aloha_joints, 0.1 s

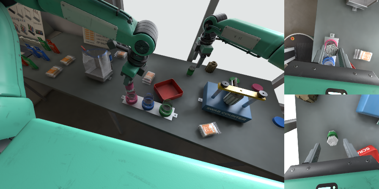R joints 94 25 -96 67 -85 87 -62, 733 -167 112, 0 0 -100, -97 -24 0, 65. L joints 123 29 -115 124 105 -89 166, 441 155 180, 5 34 -94, 98 -18 -1, 38. Torso joints 578. Base. Camera 127 17 539, 56 14 -81, 24 -97 0
[2.139, 0.511, -2.001, 2.171, 1.838, -1.547, 2.896, 0.34, 1.637, 0.432, -1.680, 1.170, -1.484, 1.519, -1.080, 0.59, 0.578, 0.000, 0.000, 0.000]

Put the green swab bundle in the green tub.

[2.139, 0.511, -2.001, 2.171, 1.838, -1.547, 2.896, 0.32, 1.637, 0.430, -1.680, 1.171, -1.485, 1.519, -1.076, 0.59, 0.578, 0.000, 0.000, 0.000]
